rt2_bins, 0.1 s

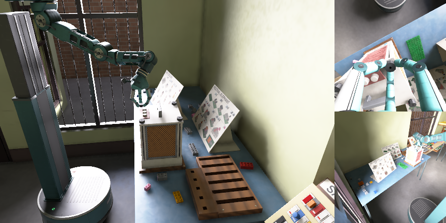R 578 -189 1056, 0 0 -100, 75 67 0, 22, tips 0 -19 152, 17 10 151, -17 10 151. Base. Camera 741 -1306 1565, -2 90 -44, 100 2 -1

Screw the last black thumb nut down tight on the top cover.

0 128 127 128 128 129 131 216 128 127 129 129 128 127 127 128 129 128 128 128
